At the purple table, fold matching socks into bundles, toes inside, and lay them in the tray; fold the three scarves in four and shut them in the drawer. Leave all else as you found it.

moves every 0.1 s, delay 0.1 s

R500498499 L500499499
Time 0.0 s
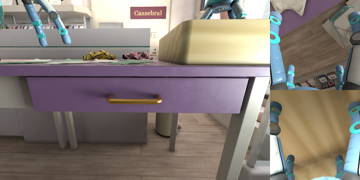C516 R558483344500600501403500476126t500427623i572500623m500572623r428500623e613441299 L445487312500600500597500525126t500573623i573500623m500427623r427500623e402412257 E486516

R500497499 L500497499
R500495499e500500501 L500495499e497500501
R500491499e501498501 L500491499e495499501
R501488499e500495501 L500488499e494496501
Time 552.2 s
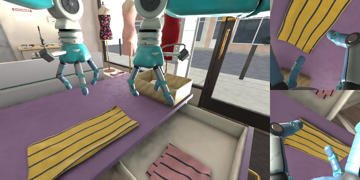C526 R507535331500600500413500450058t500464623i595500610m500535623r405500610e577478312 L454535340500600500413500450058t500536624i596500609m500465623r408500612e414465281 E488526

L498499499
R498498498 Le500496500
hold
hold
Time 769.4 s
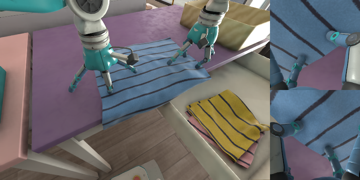C550 R550562344500600501465499594056t500465623i596500609m500535623r408500612e611488311 L477562314500600500542500409055t500534623i596500608m500466623r404500608e422489271 E478550

hold
Lm500499501
Rt500500501 Lt500501501
Rm500500501 L500503499
L500504499
hold
Lt500502501
Rt500499500
Rt500504500m500496500 Lt500497500m500503500
Rt500512500m500488500 Lt500488500m500512500
Rm500488500
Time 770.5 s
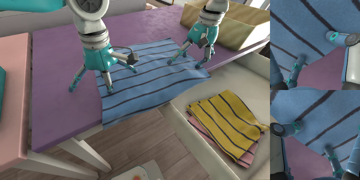C550 R550561344500600501465499594054t500467623i596500609m500534623r408500612e611487311 L477562314500600500542500409054t500533623i596500608m500466623r404500608e421489271 E478550

R501503500t500513500m500488500 Lt500488500m500512500
Rt500506500m500490500 L499504500t500495499m500507499
Rt500505500m500495500 Lt500488495i499500502m500518493r501500502
Rm500496500 Lt500480490i497500503m500528484r503500503
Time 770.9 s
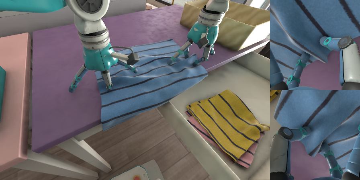C550 R550561344500600500465500594027t500480623i596500609m500520623r408500612e611488311 L477562314500600500542500409028t500520622i596500608m500479622r404500608e421489271 E478550

Rt500508497i499500501m500490496r497500497 Lt500479488i495500504m500529481r505500504
Rt500515492i496500503m500480489r499500499 Lt500486493i495500504m500519488r505500504
Rt500515492i495500504m500479488r502500502 Lt500492497i495500504m500511495r505500504
Rt500507497i495500504m500490495r504500503 Lt500494498i495500504m500508497r505500504
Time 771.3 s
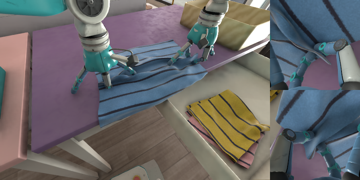C550 R550562344500600500465500594002t500492618i594500611m500507617r409500613e611488310 L477563313500600500542500409000t500507617i591500612m500495615r408500612e422489271 E478550

Rt500501501i495500504m500499501r504500503 Lt500496499i494500504m500505499r506500504
Rt500499502i495500504m500502502r504500503 Lt500497500i494500504m500502501r506500504
Rt500498502i494500504m500503503r503500502 Lt500498501i494500504m500500502r506500504
Rt500498502i495500503m500504503r501500500 Lt500499501i494500503m500498503r506500503
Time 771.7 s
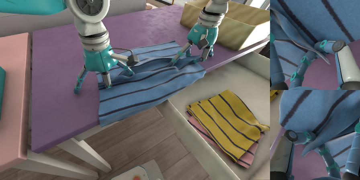C550 R550562344500600500465500594001t500492619i588500615m500507618r413500616e611488311 L477563313500600500542500409000t500508620i585500617m500495617r415500617e422489271 E478550

Rt500498502i498500501r498500498 Lt500500502i495500503m500498503r505500503
Ri499500500m500503502r498500498 Lt500501502i499500501m500497503r501500501
Rt500497502i503500498m500503502 Lt500502502i503500498r497500498
Ri504500497m500503502r498500498 Li506500496r494500496
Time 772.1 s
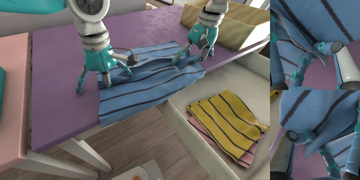C550 R550562344500600500465500594004t500492620i584500617m500510621r413500616e611488311 L477562313500600500542500409001t500506620i581500619m500492621r419500619e421489271 E478550

Ri506500496r496500498 Lt500503502i507500495m500498502r493500495
Rt500497502i505500496m500503502r495500497 Li507500495m500497502r493500495
Ri505500497r496500497 Lt500504502i506500496r494500496
Rt500497502r498500498 Li505500497r495500497
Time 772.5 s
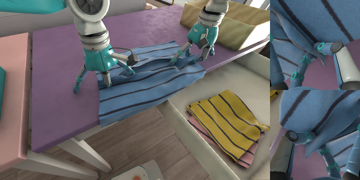C550 R550562344500600500465500594006t500491621i590500613m500510621r408500613e611488311 L477562314500600500542500409001t500507621i588500614m500492621r412500614e421489271 E478550

R500501499i502500498r498500498 Li504500497r496500497
Ri501500499
Ri502500498r495500496 Lt500497501i501500499m500508497r499500499
Lt500491497m500510495
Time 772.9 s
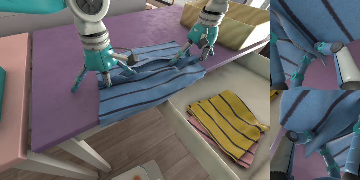C550 R550562344500600500465500594006t500491621i592500613m500510621r409500613e611488311 L477562314500600500542500409001t500507621i591500613m500492621r408500611e421489271 E478550

hold
hold
hold
Rr499500499
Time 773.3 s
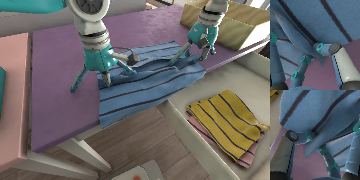C550 R550562344500600500465500594006t500491621i592500612m500511622r405500610e611488311 L477562314500600500542500409000t500505621i592500612m500492621r407500611e421489271 E478550

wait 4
Rt500511496m500490496
hold
Rm500490496
Rm500490495
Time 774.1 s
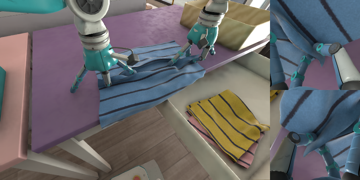C550 R550562344500600500465500594000t500495621i593500612m500508621r406500611e611488311 L477562313500600500542500409000t500505621i592500612m500492621r407500611e421489271 E478550

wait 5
R500498500500499500500 L500499500
R500494500 L499495500500501500500
R500491500500499500500 L500492500500502500500
R500490500500499500500 L500489499500502500500
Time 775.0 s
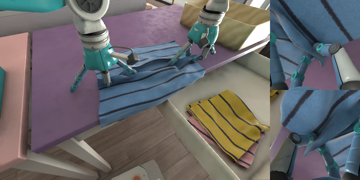C550 R550561343500600500464500593000t500495621i593500612m500508621r406500611e611487310 L477561313500600500541500409000t500505622i592500612m500492622r407500611e421488271 E478550

R501490500500498500500 L500489499
R500490500 L500489500500501500500
R499486501500499500500 L499486500
R498481502 L498481500
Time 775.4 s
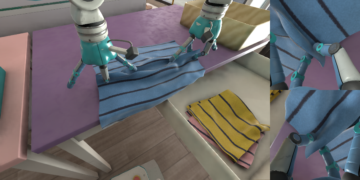C550 R550557344500600500462500592000t500495621i593500611m500508621r406500611e612485311 L477557313500600500539500408000t500505622i592500612m500492622r407500611e420486271 E478550

R498480502500499500500e500488504 L498479500
R498480502 L498479501500499500500
R498480503 L498480501
R498479503500499500500 L498480500
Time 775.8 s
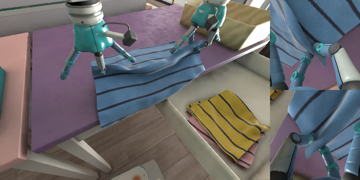C550 R549549345500600500461500592000t500495621i593500611m500508621r406500611e612481312 L476549314500600500539500408000t500505622i592500612m500492622r407500611e418482272 E478550

R499479502 L498480500e495486502
R498480503 L498479501500499500500
R494479506501499500500 L495479503501499500500
R490479508501499501500 L491479505501499501500
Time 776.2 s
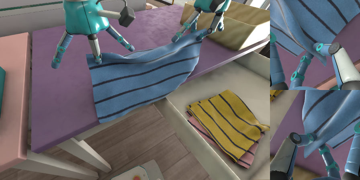C550 R548540347500600500460500592000t500495621i593500611m500508621r406500611e612477314 L475540315500600500540500408000t500505622i592500612m500492622r407500611e416476273 E478550

R488478509502499501500 L489478506501498501500
R488478510502498501500 L489478506502498501500
R488478510 L489478506502499501500
R487478510502499501500 L489478506502499501500
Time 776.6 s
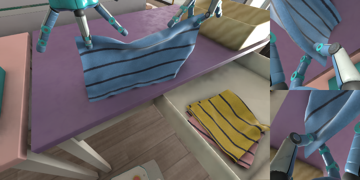C550 R543531351499600502458497591000t500495621i593500611m500508621r406500611e608474316 L470531317499600502542502409000t500505622i592500612m500492622r407500611e413471273 E478550

R488478510502499501500 L489478507
R488479509502498500500 L489478506501499501500
R488478510 L489478506502498501500
R488479510502499501500 L489479506
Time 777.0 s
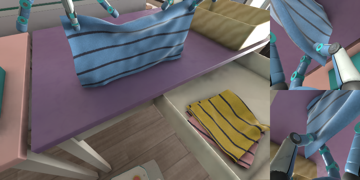C550 R537522356498600505456495590000t500495621i594500611m500508621r406500611e603472320 L465522321498600504543505410000t500505622i592500612m500492622r407500611e410466273 E478550

R488484511502499501500 L489484508502499501500
R489491511502499501500 L489491509502499501500
R488495512502499501500 L489495510502499501500
R488497512502499501500 L490497510
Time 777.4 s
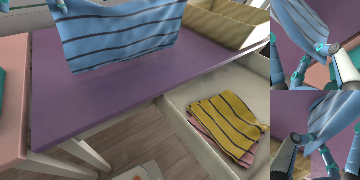C550 R532516361497600507455492589000t500495622i594500611m500508621r406500611e597470323 L460516324497600507545508411000t500505622i592500612m500492622r407500611e408462272 E478550

R489498512502499501500 L490498510502499501500
R489498512502500501500 L490498510
R488498512502500501500 L489498510502500501500
R489498512502499501500 L489498510502500501500
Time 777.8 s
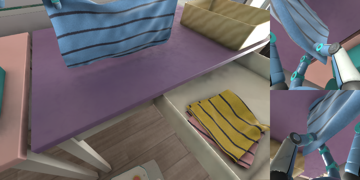C550 R527515367495599510454489588000t500495622i594500611m500508621r406500611e591470325 L455515329495599509546510412000t500505622i592500612m500492622r407500611e407462272 E478550

R489498511503499501500 L489498510502499501500
R489498512503499501500 L490498510502499501500e500496500
R488498512502499501500 L490498510502499501500
R488498512502500501500 L489498511502499501500
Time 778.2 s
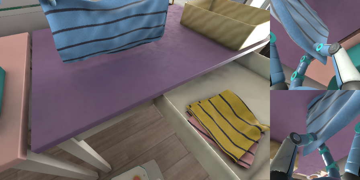C550 R522515372494599513453486587000t500495622i594500611m500508621r406500611e586470327 L450515334494599512547514413000t500505622i592500612m500492622r407500611e407461272 E478550

R489498512502500501500 L490498510502500501500
R490498510502499501500 L491498509502500501500
R494498506 L494498505502499501500
hold
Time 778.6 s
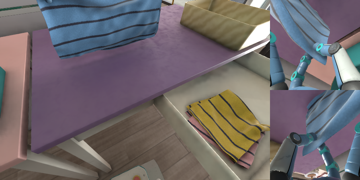C550 R517515378492599515452483586000t500495622i594500611m500508621r406500611e580470328 L446515339492599515547517413000t500505622i592500612m500492622r407500611e408461272 E478550

hold
hold
hold
E500499
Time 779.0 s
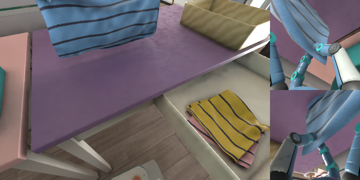C550 R516515379492598516452482586000t500495622i594500611m500508621r406500611e579470328 L445515340492598516548518414000t500505622i592500612m500492622r407500611e408461272 E478550

E507485
E518463
E527445
E526447
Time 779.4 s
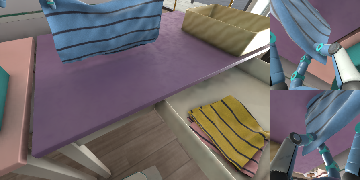C547 R520516377492598516455482587000t500495622i594500611m500508621r406500611e582471325 L448516340492598516545518413000t500505622i592500612m500492622r407500611e409462274 E480547

hold
hold
hold
hold
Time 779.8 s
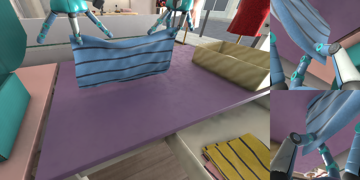C537 R533520372494598516463482591000t500495622i594500611m500508621r406500611e589475315 L458519342494598516538518409000t500505622i592500612m500492622r407500611e413465279 E485536

hold
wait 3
R501504498 L501505499
R501511497 L501511498
R502514497 L501513497
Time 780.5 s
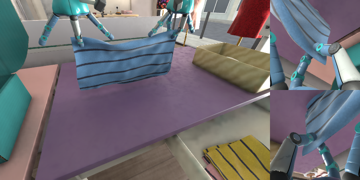C536 R533521372494598517463482591000t500495622i594500611m500508621r406500611e590475315 L458521342494598517537518409000t500505622i592500612m500492622r407500611e413466279 E485536

R501513497e503505498 L501512496
R501512497e503503498 L501513496
R502512496 L501513496
R504510493500500501500 L503510493
